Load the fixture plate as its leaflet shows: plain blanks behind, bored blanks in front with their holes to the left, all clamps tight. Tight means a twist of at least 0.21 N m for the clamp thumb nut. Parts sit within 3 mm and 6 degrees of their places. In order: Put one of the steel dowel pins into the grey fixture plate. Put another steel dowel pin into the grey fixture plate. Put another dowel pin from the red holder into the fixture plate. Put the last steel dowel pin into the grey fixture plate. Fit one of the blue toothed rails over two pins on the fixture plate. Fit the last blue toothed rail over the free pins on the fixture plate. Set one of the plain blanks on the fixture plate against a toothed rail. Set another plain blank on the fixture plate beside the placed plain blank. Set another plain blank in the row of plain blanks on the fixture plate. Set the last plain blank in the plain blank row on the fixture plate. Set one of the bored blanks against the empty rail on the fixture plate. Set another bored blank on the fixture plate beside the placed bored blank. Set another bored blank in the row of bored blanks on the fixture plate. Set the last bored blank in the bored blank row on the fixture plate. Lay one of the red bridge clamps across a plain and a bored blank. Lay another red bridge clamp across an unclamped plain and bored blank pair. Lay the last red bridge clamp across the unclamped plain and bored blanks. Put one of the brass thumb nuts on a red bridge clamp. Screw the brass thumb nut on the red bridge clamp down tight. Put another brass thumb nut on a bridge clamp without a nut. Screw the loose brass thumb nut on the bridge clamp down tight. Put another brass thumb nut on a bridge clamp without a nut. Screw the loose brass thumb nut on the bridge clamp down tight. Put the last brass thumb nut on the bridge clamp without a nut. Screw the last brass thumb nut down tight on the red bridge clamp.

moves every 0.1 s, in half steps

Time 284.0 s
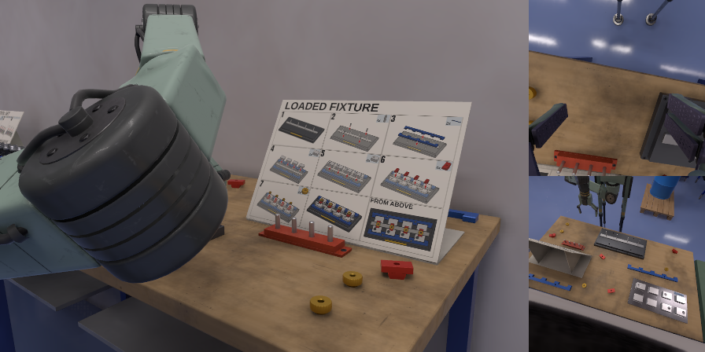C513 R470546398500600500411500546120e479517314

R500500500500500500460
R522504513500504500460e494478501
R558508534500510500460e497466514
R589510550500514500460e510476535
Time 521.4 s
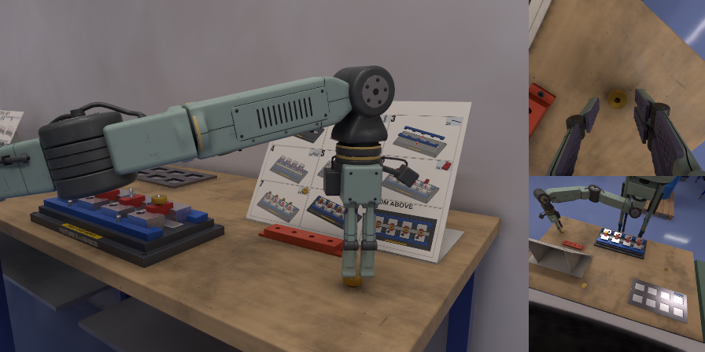C513 R534567397500600500497500400048e448522374

R498514500
R496526501
R496530501
R500522502500500498484
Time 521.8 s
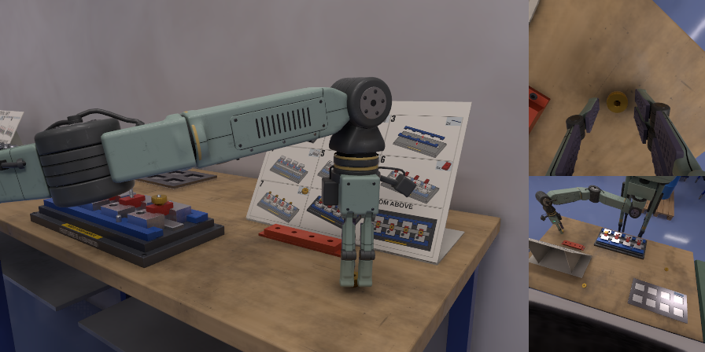C513 R533571397500600500497500400048e447524372

R500514500
R500508498500500500500
hold
hold
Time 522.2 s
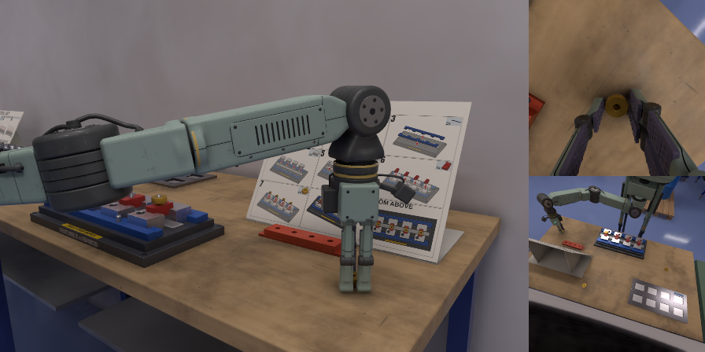C513 R533573397500600500497500400032e447526371

hold
R500500502500500500468
hold
R500500500
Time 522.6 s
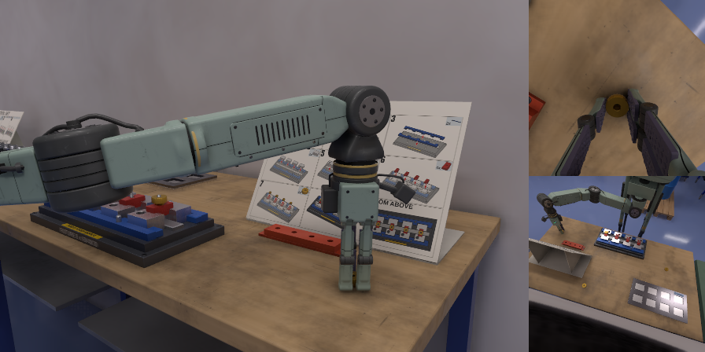C513 R533573397500600500497500400028e447526372

hold
R500492500
R500478500
R500460500
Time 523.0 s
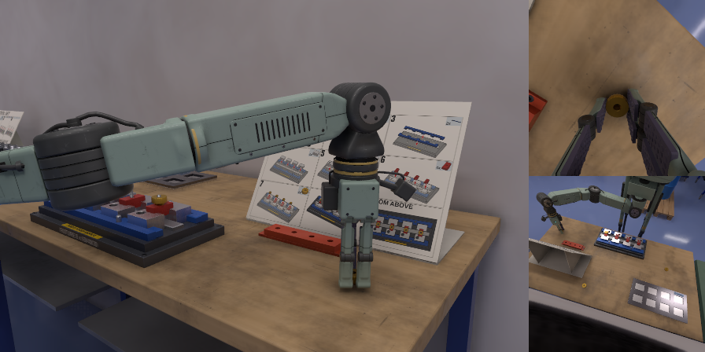C513 R533571397500600500497500400028e447525372

R500448500
R500454500
R500478500
R500496500
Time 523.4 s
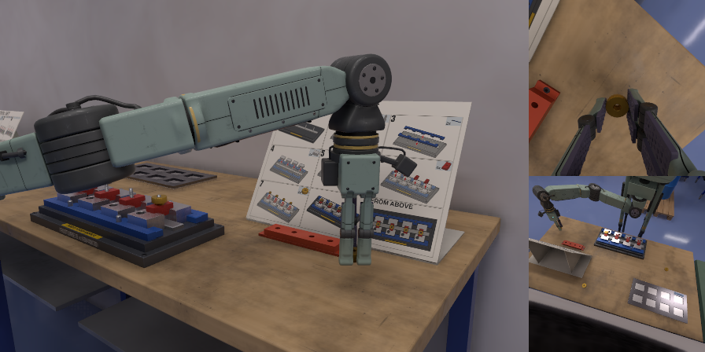C513 R533563397500600500497500400028e447520374

hold
hold
R474494516500466500500
R445488532500430500500
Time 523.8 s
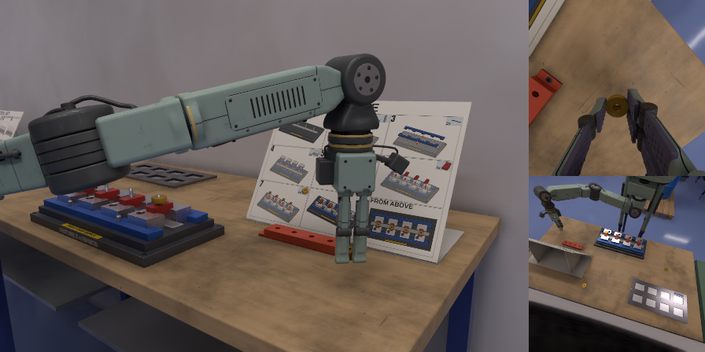C513 R529563399500600500514500401028e446520372

R428482543500408500500
R426482544500404502500
R426482546500400502500e467480466
R424482546501400502500e470480470
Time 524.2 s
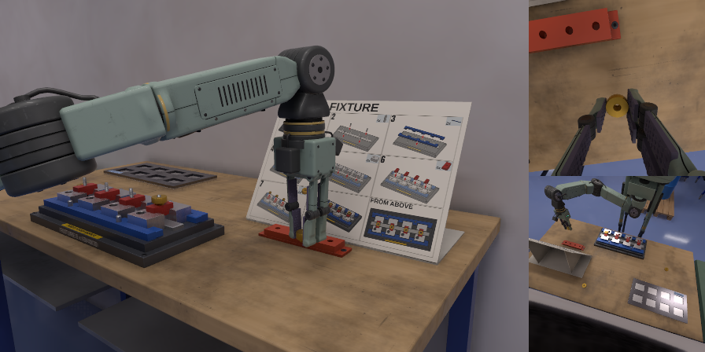C513 R514559409501600499575499434028e439518363

R421482547501398502500e477488476
R424482546501398502500e482492481
R426482546501400502500e478474487
R423482548500398502500
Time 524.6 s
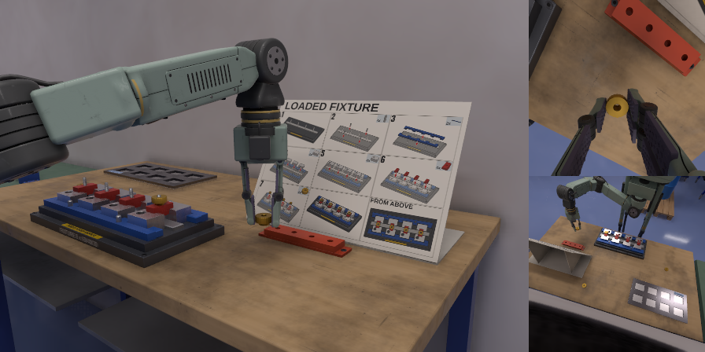C513 R498555419501600500600499502028e434514358

R423484548500400502500
R423484548500398502500e489492493
R423482548500398502500e488480497
R424480546500400502500e498492501
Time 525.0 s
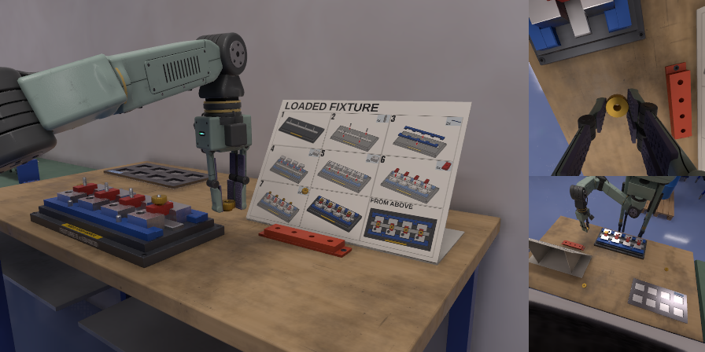C513 R481551429501600500572499569028e431512357

R423482548501398502500e503500503
R425484548501400502500e501488506
R424482546500400502500e506490512
R421482547500398502500e517504516
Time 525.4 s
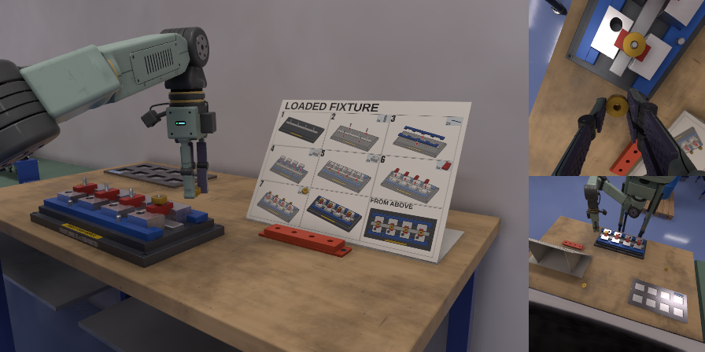C513 R465548439501600500506500600028e431510358

R426486546500400502500e514494518
R425488548500400502500e516490520
R425488548500402502500e528504529
R425490548500400502500e527500533
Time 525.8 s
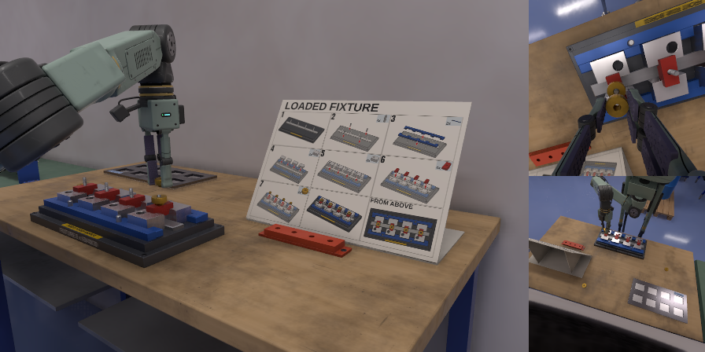C513 R451546448500600500445500584028e436510362

R425490548500398502500e526492537
R426490546500402502500e533500543
R431492541501410502500e540514550
R442496536501424502500e538518550
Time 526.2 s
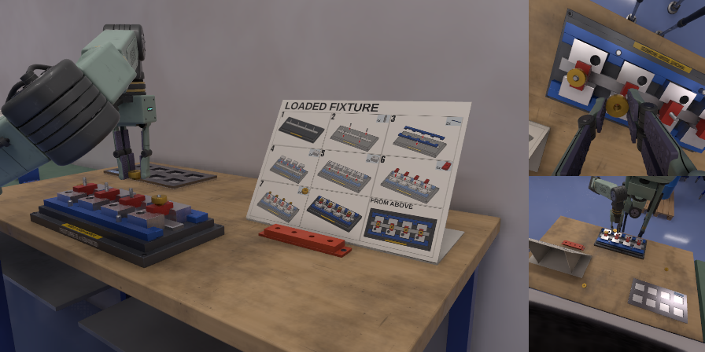C513 R434544458500600500402500519028e443510372

R466506521500456502500
R488516507500484500500
R500514500
hold
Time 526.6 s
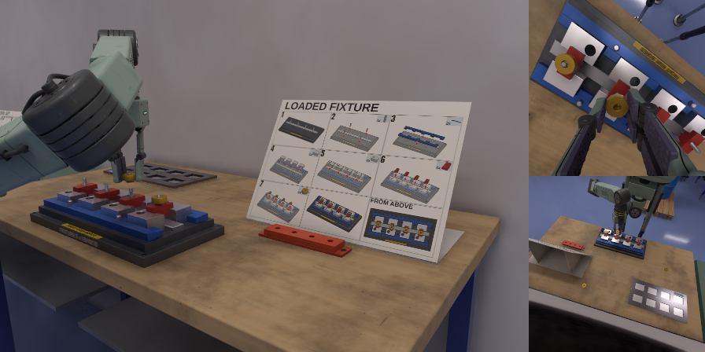C513 R431546460500600500400500506028e446512376

hold
hold
R500508502
R499516504
R500520502
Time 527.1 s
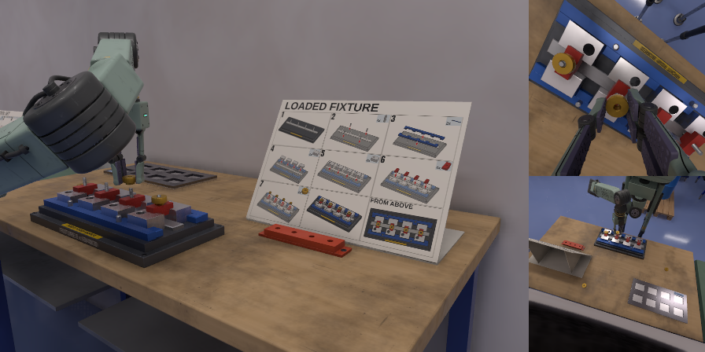C513 R431548460500600500400500507028e446513376

R500520500
R500520500
R500518500
R500516500
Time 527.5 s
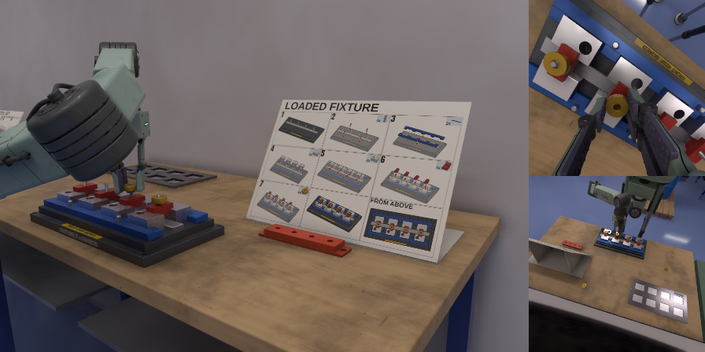C513 R431552461500600500400500507028e447516375

R500510500
R500504500
hold
hold
R500504500500546500500e484472488
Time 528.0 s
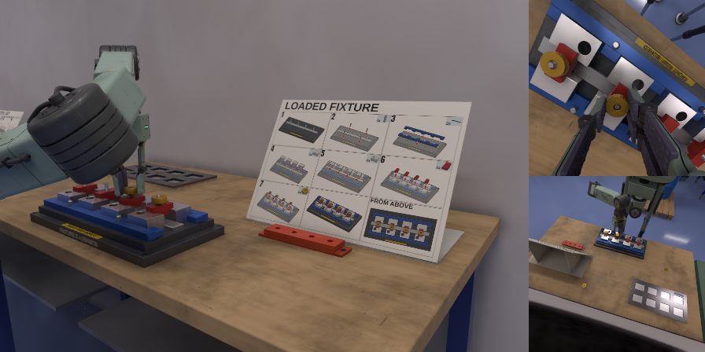C513 R431553460500600500400500507028e447516375

R500504500500590500500
R500504500500610500500e460434478
R500504500500612500500
R500502502500612500500e476464490
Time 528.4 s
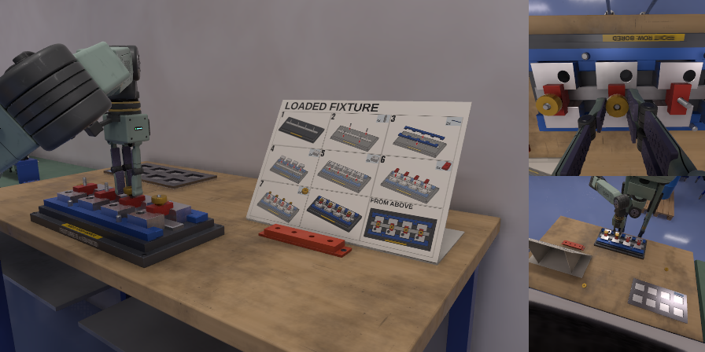C513 R431553460500600500429500571028e440504371

R500502502500614500500e496494499
R500502502500614500500e502502500
R500502502500610500500e508510502
R500502502500614500500e506508501
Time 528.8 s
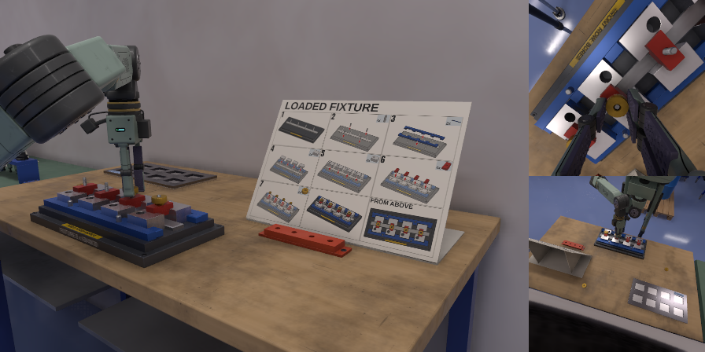C513 R431553460500600500504500600028e439504371

R500502502500610500500e500500500
R500502502500610500500e500500500
R499502504500612500500e503504503
R499502504500614500500e500498502
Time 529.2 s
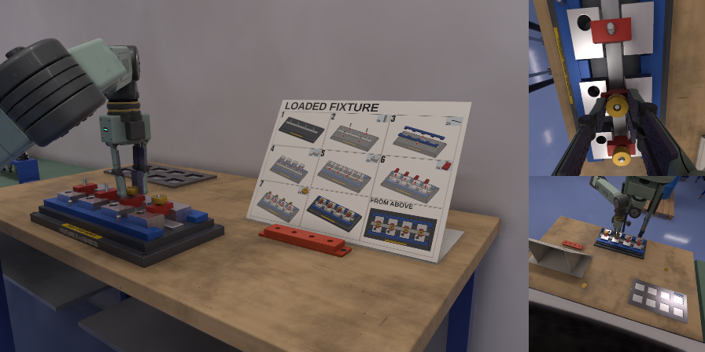C513 R431553460500600500576500565028e439504371

R499502504500610500500e498496500
R501502502500612498500e502502500
R501502502500614498500e504504501
R501502502500614500500e500498500
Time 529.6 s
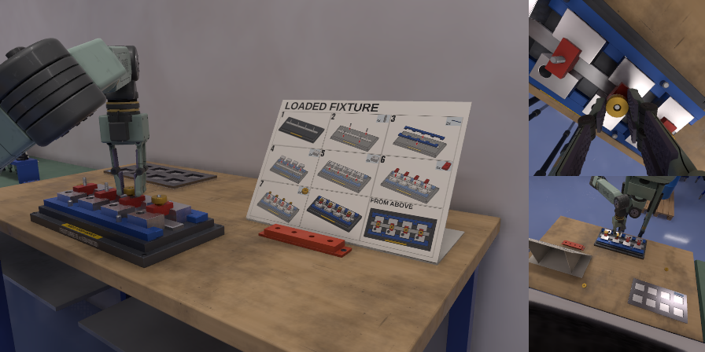C513 R431553460500600500600500491028e439504371

R501502502500614500500e498494500
R501502502500612498500e502500500
R501502502500612498500e502502500
R501502502500612500500e498498500
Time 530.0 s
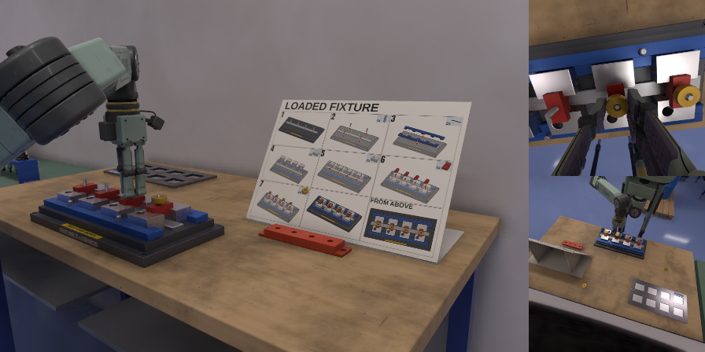C513 R431553460500600500561500421028e439504371

R502502500500612500500e498498500
R502502500500610498500e502502500
R502502500500612498500e502504500
R502502500500612500500e498498500
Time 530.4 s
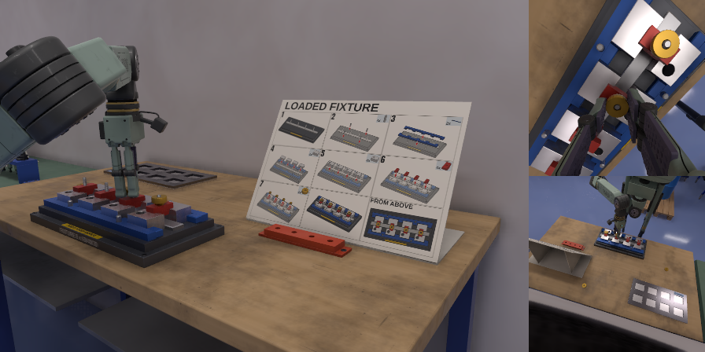C513 R431553460500600500495500400028e439504371

R502502500500614500500e498496500
R502500499500614500500e500500498
R502500499500606500500e499500498
R500500498500568500500e498500500
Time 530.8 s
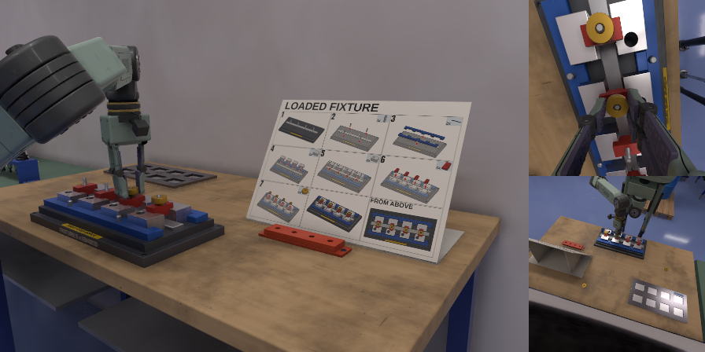C513 R431553460500600500423500436028e439503371

hold
hold
hold
R500502498500454500515
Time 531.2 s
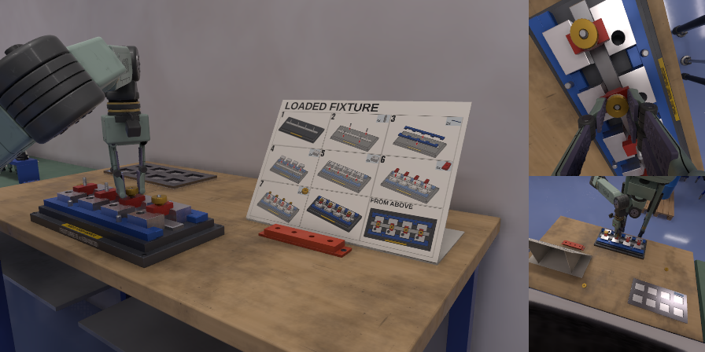C513 R431553460500600500412500452028e439503371

R500502498500410500510
R500502500500390500500e530548513
R500500500500388500500e520532513
R500498500500386498500e507512506
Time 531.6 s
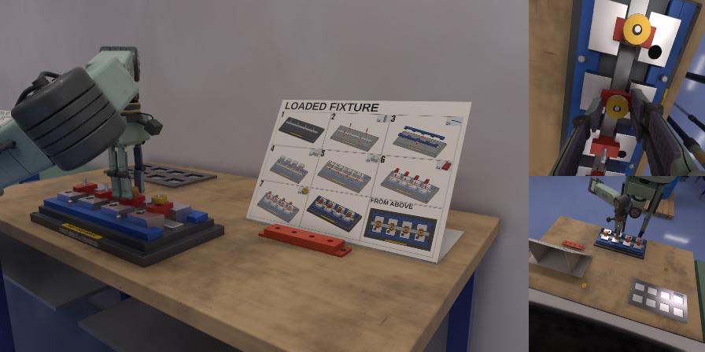C513 R431553460500600500466500406038e444512373

R500500500500390498500e500500502
R500500500498388500500e501498502
R500500500498390500500e501500502
R500500500500388500500e499498498
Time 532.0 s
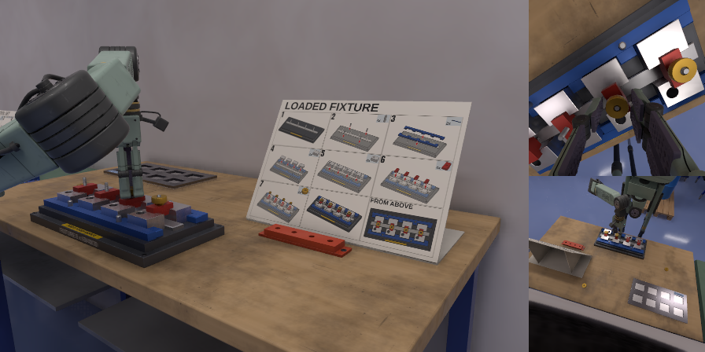C513 R431553460500600500545500411038e445513374

R500500500500388500500e497496495
R500500500500390500500e499498498
R500502500500388500500e500502498
R500500500500390500500e499498498
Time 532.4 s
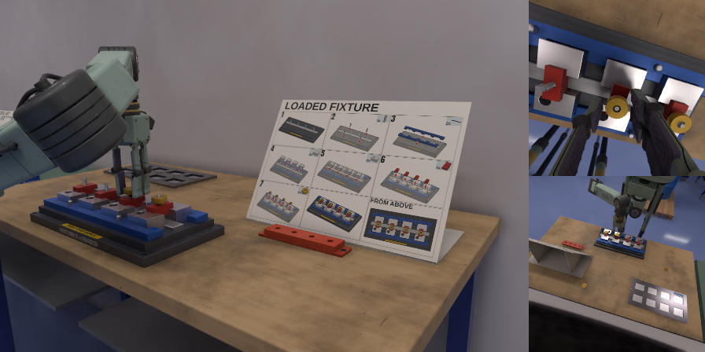C513 R431553460500600500593500463038e444512373

R500500500500390500500e502506500
R500500500500390500500e503510503
R500500500500390500500e500500502
R500500500500390500500e498496500
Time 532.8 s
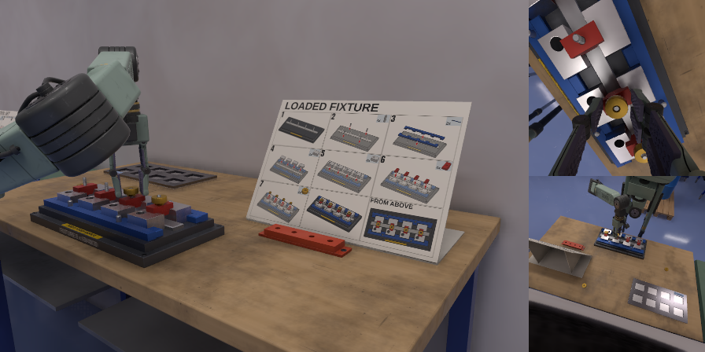C513 R431553460500600501587499550038e445513373

R500500500500388500500e500500500
R500502500500388500500e500500502
R500500500498388500500e498494500
R500500500498388500500e498492500
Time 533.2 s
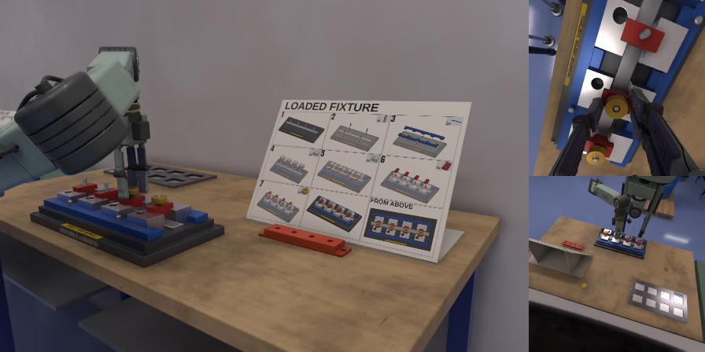C513 R431554460500600500522500598038e445513373

R500500500500390500500e500500500
R500500500500392500500e500500500
R500500500500388500500e499498498
R500500500500390500500e503506503
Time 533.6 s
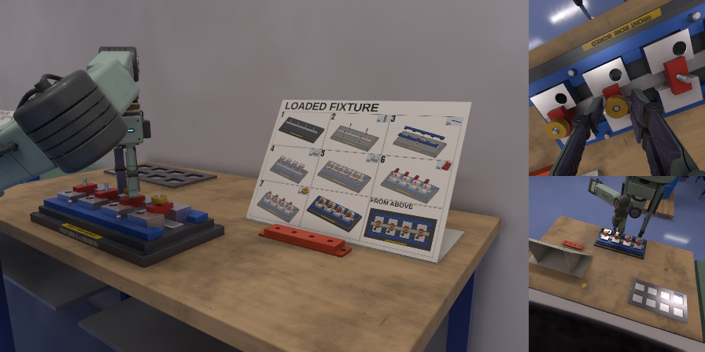C513 R431553460500600500444500583038e444512373

R500500500500390500462e505510503
R500500500500390500500e516528512
R500500500500396500500
R500502500500434500500
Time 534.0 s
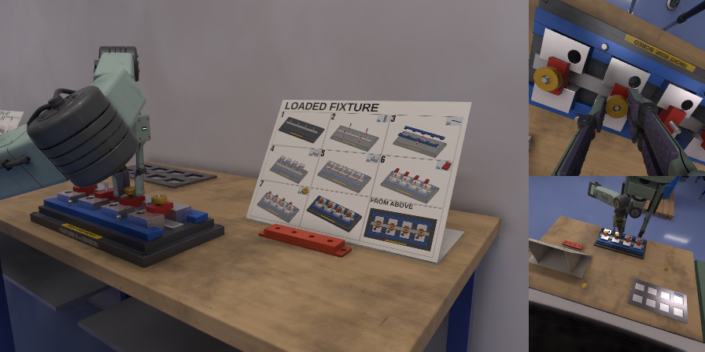C513 R431553460500600500402500518028e448519375

R500502500498476500500
hold
hold
R500502500500546500500e484470488
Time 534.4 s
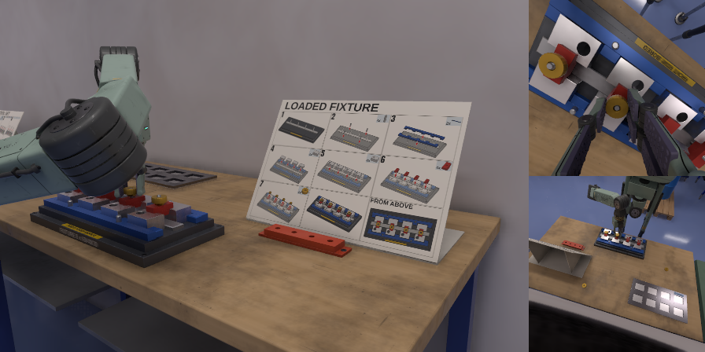C513 R431553460500600500400500507028e449520377

R500502500500592500500
R500502500500610500500e463434475
R500502500500610500500
R500502500500610500500
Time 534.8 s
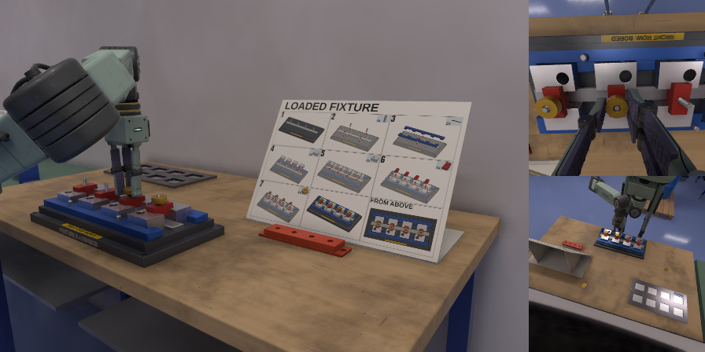C513 R431553460500600500431500572028e442508372

R500502500500610500500e478466491
R500502500500610500500e495494497
R500502500500610500500e502504500
R500502500500610500500e500500500
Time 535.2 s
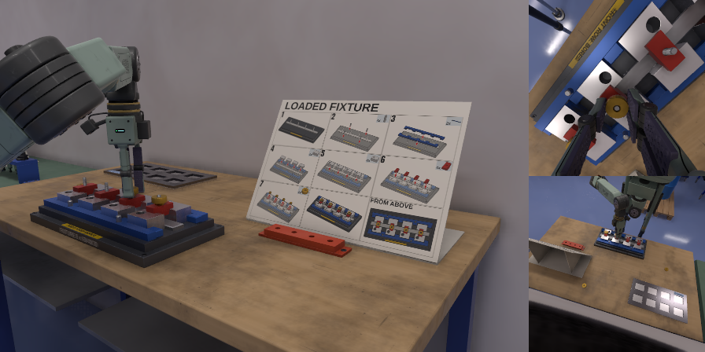C513 R431553460500600500505500600028e439504371

R500502500500610500500e498498500
R500502500500612500500e500502500
R500502500500612500500e502504500
R500502500500612500500e500500500
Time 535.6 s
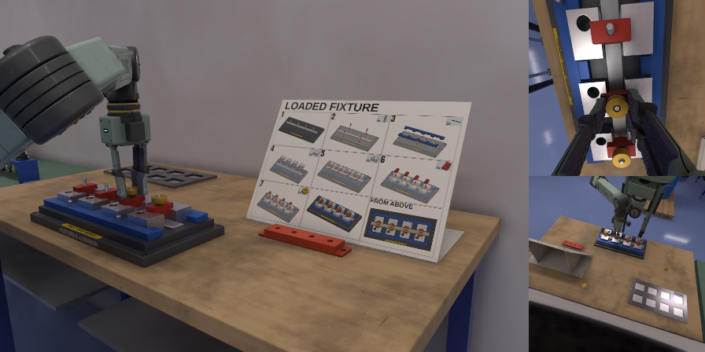C513 R431553460500600500575500566028e439503371

R500502500500612500500e498496500
R500502500500612500500e501502502
R500500500500610500500e503506503
R500500500500612500500e500500502
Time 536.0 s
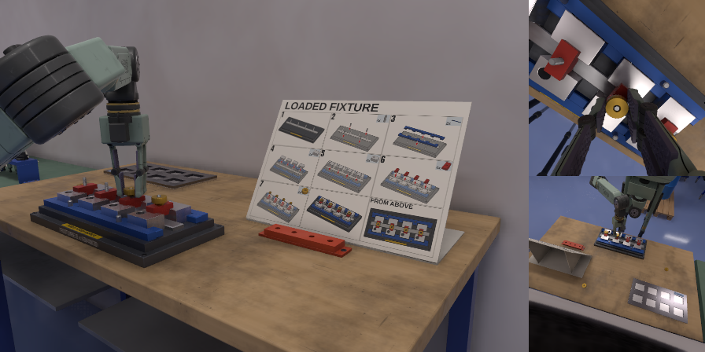C513 R431554460500600500599500489028e439504371

R500500500500610500500e498496501
R500500500500610500500e501500502
R502500500500612500500e503504503
R500500500500612500500e498496501
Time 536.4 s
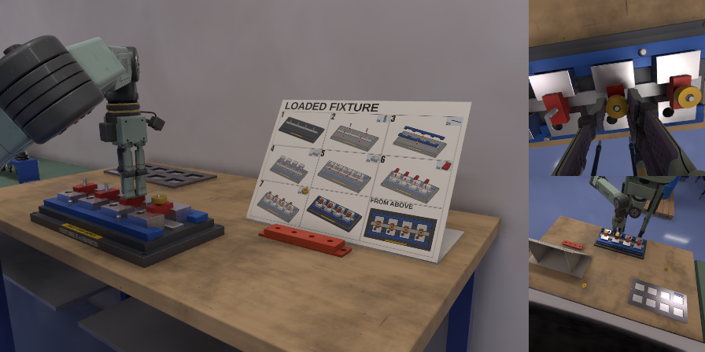C513 R431554460500600500561500420028e439503371

R500500500500612500500e498496501
R500500500500610500500e501502502
R500500500500610500500e507510504
R500500500500612500500e500498502
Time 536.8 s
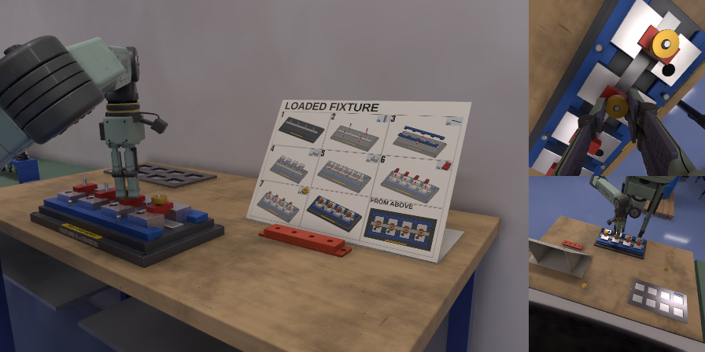C513 R431554460500600500483500401028e439504371

R500500500500610500500e494490501
R500500500500612500500e498496500
R500500500500606500500e500500500
R500500500500568500500
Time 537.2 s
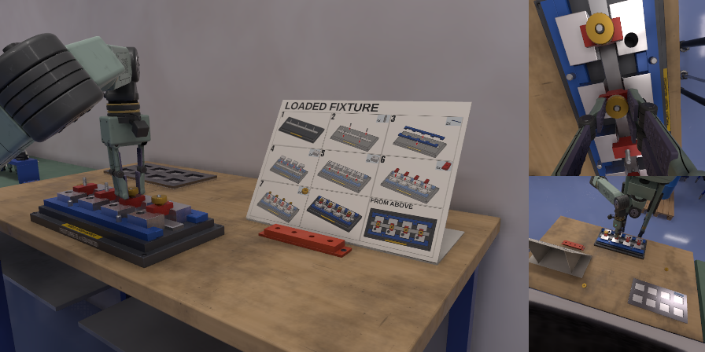C513 R431554460500600500418500443028e439503371

hold
R500500500500504500500e504504501
hold
hold
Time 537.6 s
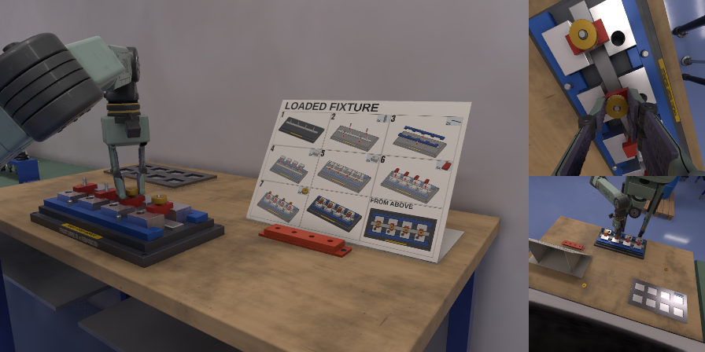C513 R431554460500600500412500452028e439503371

R500500500500454500515
R500500500500408500510
R500500500500392500500
R500500500500390500500e520534511
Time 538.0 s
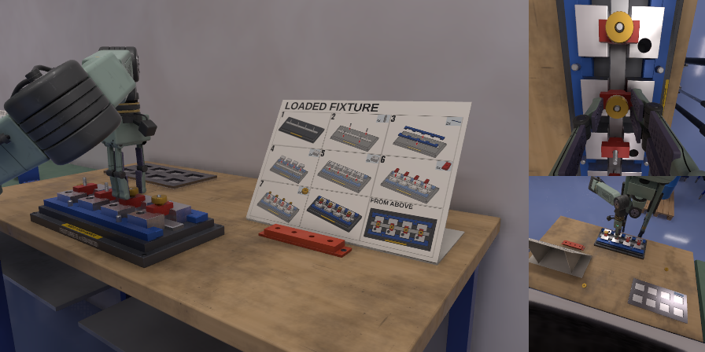C513 R431554460500600500440500420037e444511373

R500500500498390500500e503504503
R500500500498388500500e496490499
R500500500500390500500e503506503
R500500500500388500500e504508501
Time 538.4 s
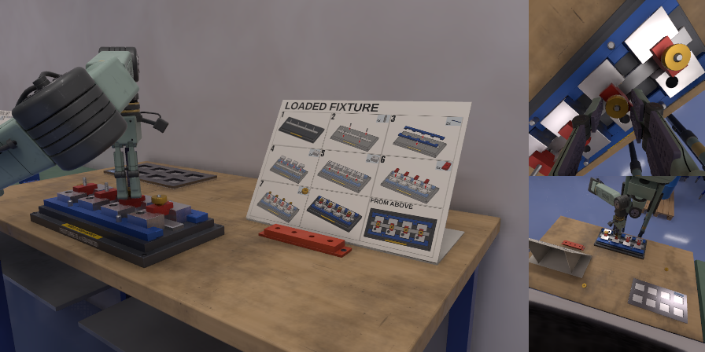C513 R431553460500600500526500403038e445512373

R500500500500388500500e500502500
R500500500500392500500e500500500
R500500500500390500500e500500500
R500502500500390500500e497496497
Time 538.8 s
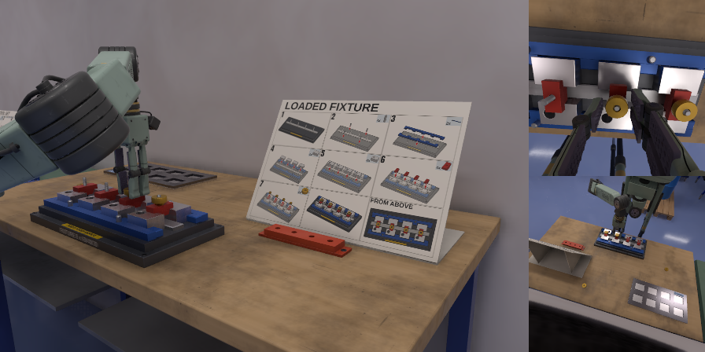C513 R431554460500600500588500453038e445513373

R500500500500388500500e497496497
R500500500500388500500e500500500
R500500500500390500500e500500500
R500500500500390500500e496496499
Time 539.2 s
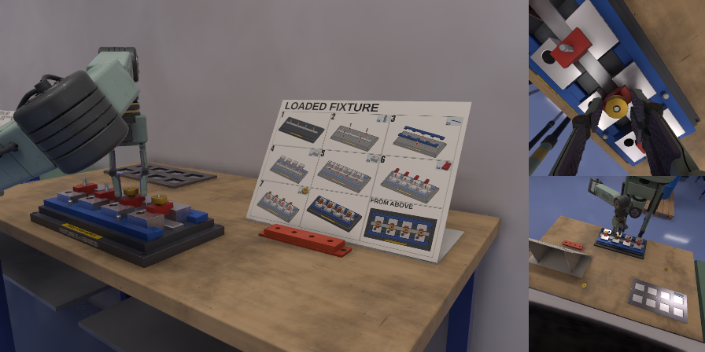C513 R431554460500600500595500532038e445513373

R500500500500390500500e501506502
R500500500500390500500e505510503
R500500500500388500500e500500500
R500500500500388500500e496492499
